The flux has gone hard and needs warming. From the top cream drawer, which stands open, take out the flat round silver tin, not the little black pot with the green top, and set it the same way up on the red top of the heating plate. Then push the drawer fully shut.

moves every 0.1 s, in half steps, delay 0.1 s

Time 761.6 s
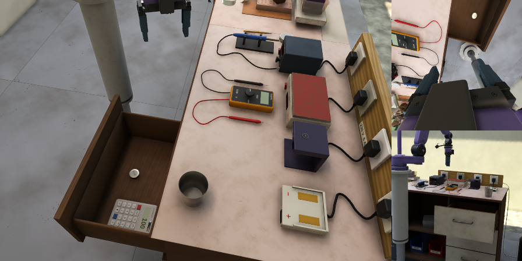C554 R487607411500600500403500475094e443508439

hold
R496510495500502500500
R492524488497506499493
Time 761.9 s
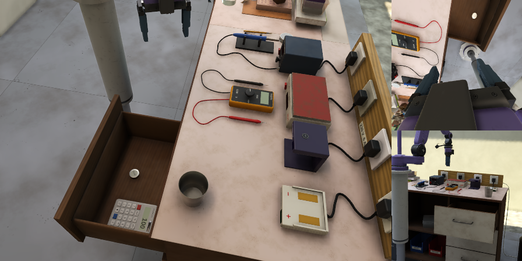C554 R487608411500600500403500475094e443508439

R482546477496510495500
R474568466496514493495
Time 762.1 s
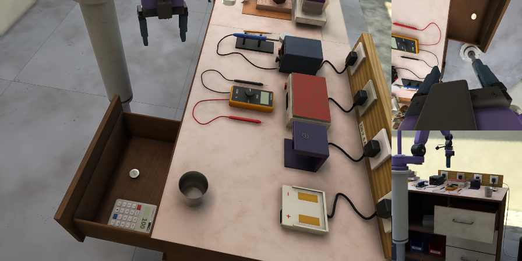C554 R486611409501600499402501478087e444509438

R470584459496516493500
R469590456496518493495
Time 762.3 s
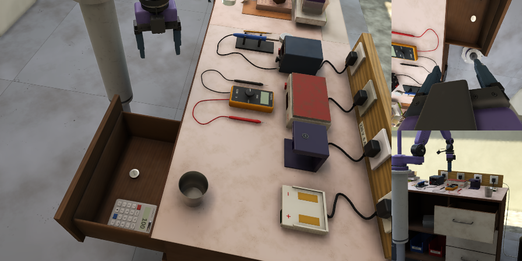C554 R483620405503600497401503484082e445511434

R467590456495520491500
R469590458496518489496
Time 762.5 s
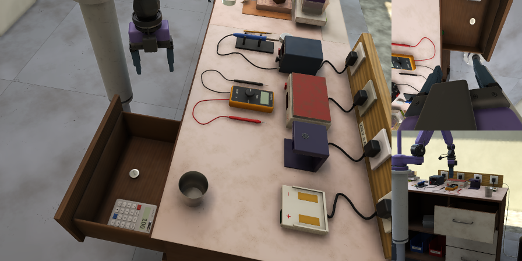C554 R479630400506600495401506491077e449514427

R469590456495518491500
R469590456492518494496
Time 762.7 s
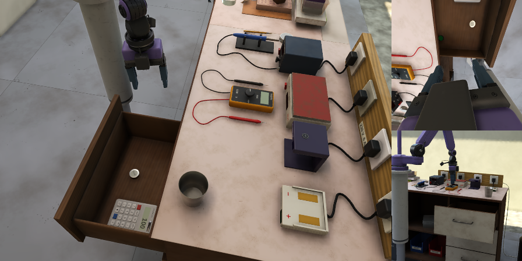C554 R475641395510599494400510498073e451520419

R469592458491516499500
R470594459490514501497
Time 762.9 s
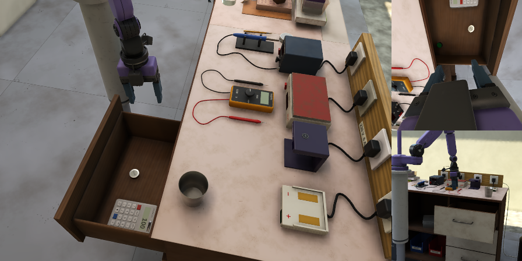C554 R472651390510599490401511505069e453528412

R473596463490512501500
R474598464490512501497
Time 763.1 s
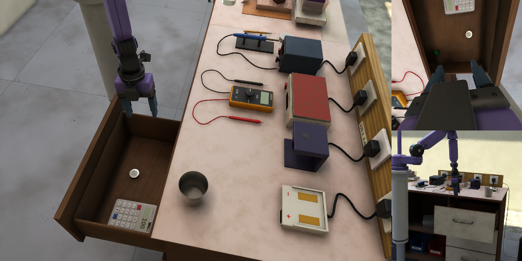C554 R469662386509599485401511509066e455537405

R474598466491512503500
R477598470491510505500
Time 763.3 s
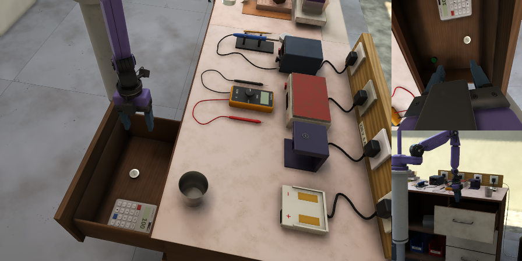C554 R466673382508598482401510514063e457547398

R478600471489506506500
R479600475490504508497
